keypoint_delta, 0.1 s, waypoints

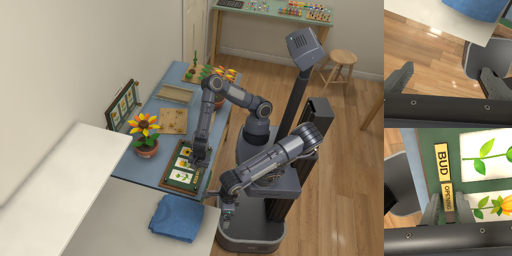R 65 1302 926, 0 100 0, -95 0 32, 25. L 160 1082 563, 0 100 0, 4 0 100, 110. Base. Camera 1335, 2 72 69, 100 -2 0

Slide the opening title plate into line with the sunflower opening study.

R500500500494500502505500498 L500500500500500500500500500 B500500500
